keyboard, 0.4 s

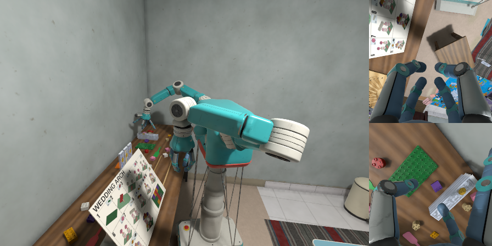R -335 535 1387, -21 98 2, 13 1 99, 46, tips 0 -34 122, 96 0 109, 0 26 121, -97 0 108. L 1 350 524, 0 100 0, 52 0 85, 23, tips 0 18 123, 18 0 123, 0 -18 123, -18 0 123. Base. Camera 710, 1 33 94, 100 -3 0

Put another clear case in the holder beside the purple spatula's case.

R> d4 f36 w96 k1 l9 z8 thumb 0 -3 1 index 2 0 -2 middle 0 8 1 ring -2 0 -1 L> x1
